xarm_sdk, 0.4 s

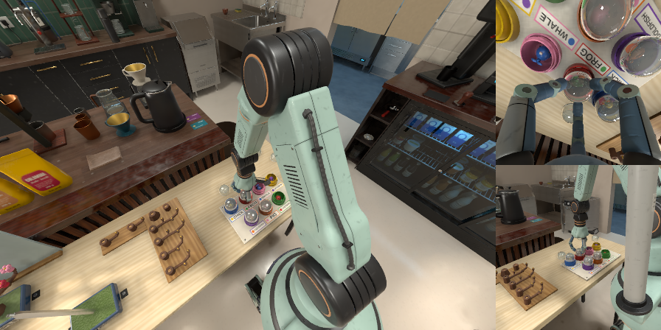R 368 -33 68, 0 -1 -100, -22 97 -1, 40, tips 0 -28 146, 24 14 145, -26 14 145. Base. Camera 35 169 754, 52 -34 -78, -54 -84 0
arm.set_servo_cartesian([367.7, -33.5, 68.1, -179.5, 0.1, -167.2])
arm.set_gripper_position(242)
arm.move_thumb(0.0, -27.8, 145.6)
arm.move_index(23.6, 13.8, 145.2)
arm.move_middle(-26.0, 14.1, 145.1)
base.move(0.0, 0.0, 0.0)

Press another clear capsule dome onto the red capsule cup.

arm.set_servo_cartesian([366.8, -31.7, 69.3, -179.6, 0.0, -167.1])
arm.set_gripper_position(158)
arm.move_thumb(0.0, -22.3, 144.9)
arm.move_index(16.6, 9.9, 143.8)
arm.move_middle(-19.3, 10.8, 144.1)
base.move(-0.1, 0.0, 0.0)
